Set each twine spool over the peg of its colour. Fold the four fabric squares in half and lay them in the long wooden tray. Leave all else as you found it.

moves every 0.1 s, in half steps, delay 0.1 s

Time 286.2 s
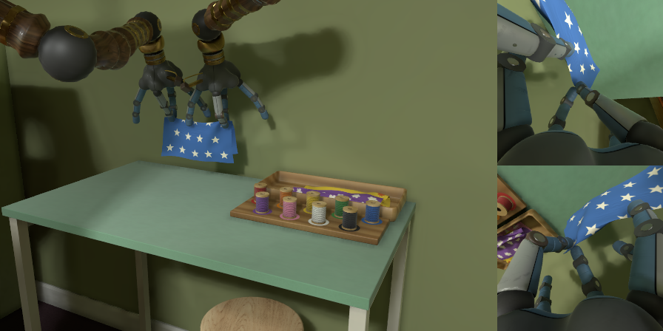C515 R482553590516594530510468594000t500469677i615500677m501487672r385500677e517457478 L438555605516594530490532406000t500500679i616500677m501482680r385500677e410503480

B500464500
B500456500
B500451501
B500449501
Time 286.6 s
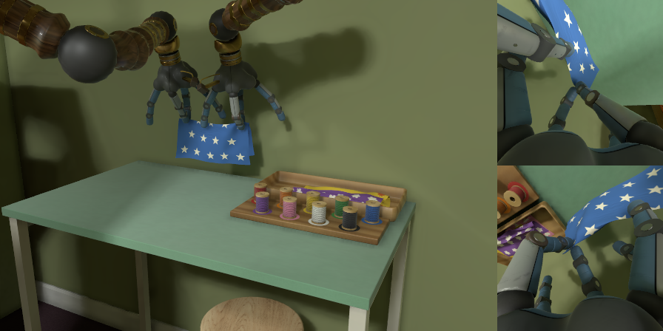C515 R498553583516594530510468594000t500469677i615500677m501487672r385500677e534457470 L454555597516594530490532406000t500500679i616500677m501482680r385500677e427503472

B500448501
B500448501
B500451501
B500455500
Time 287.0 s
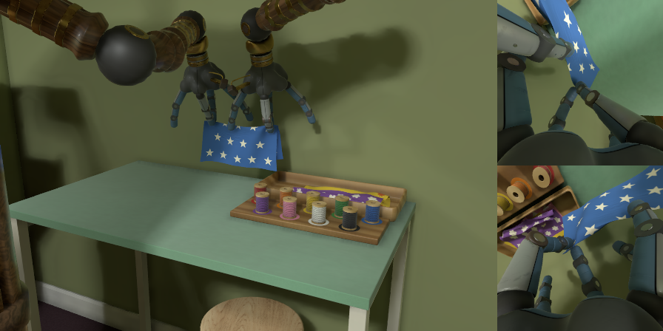C515 R515554574515594531510468594000t500469677i615500677m501487672r385500677e549457463 L472555588515594531490532406000t500500679i616500677m501482680r385500677e442503465

B499461500
B499468501
B500477501
B500487500
